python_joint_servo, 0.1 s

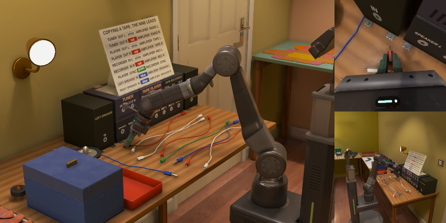R joints -26 32 82 9 37 -17, 622 220 818, 40 30 -87, 59 -81 0, 11. Torso joints 242. Base. Camera -775 1728 1738, 58 -74 -35, -79 -62 -1
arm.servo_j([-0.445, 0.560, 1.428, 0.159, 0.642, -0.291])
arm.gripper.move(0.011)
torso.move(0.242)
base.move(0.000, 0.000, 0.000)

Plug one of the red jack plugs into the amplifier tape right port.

arm.servo_j([-0.454, 0.515, 1.439, 0.139, 0.673, -0.258])
arm.gripper.move(0.000)
